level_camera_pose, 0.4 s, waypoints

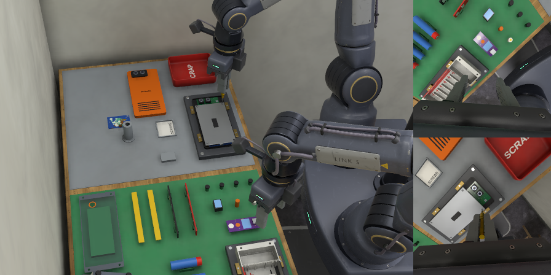R 84 979 1054, -1 100 0, 45 0 89, 7. L 169 948 658, 0 100 0, 64 0 77, 54. Base. Camera 1069, 3 74 67, 100 -4 0
R521745513499600500545500589007 L542737414500600500564500577054 B500500500

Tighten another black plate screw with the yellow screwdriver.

R522746514500600500600500510004
